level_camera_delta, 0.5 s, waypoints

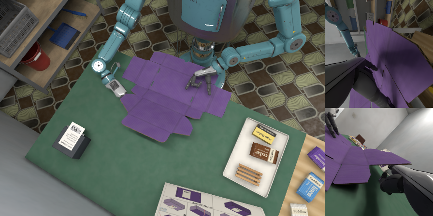R -252 978 352, 28 89 -37, 53 -46 -71, 0, tips 26 83 87, 18 149 89, 5 40 64. L 100 984 408, -23 64 -73, 96 1 -29, 73, tips 14 13 123, 16 -105 124, 6 -44 75. Base. Camera 1847, -8 95 31, 100 8 0

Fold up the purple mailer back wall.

R511443552515464516500t500500500i521493508m500500501 L503516501503500498485t516482504i508515504m500500500 B500500500
